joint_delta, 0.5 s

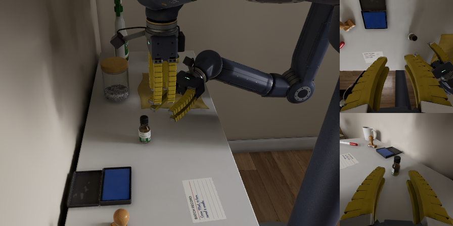R joints -1 3 -6 113 -145 64 -65, 551 -50 69, 66 71 -26, 73 -68 0, 57. L joints 103 23 -113 104 -106 83 -119, 557 79 204, 0 0 -100, 14 -99 0, 43. Camera 574 732 596, -5 -82 -56, -100 5 2

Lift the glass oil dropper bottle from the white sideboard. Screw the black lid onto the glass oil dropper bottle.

R498505502509503505504499 L500500500500500500500499
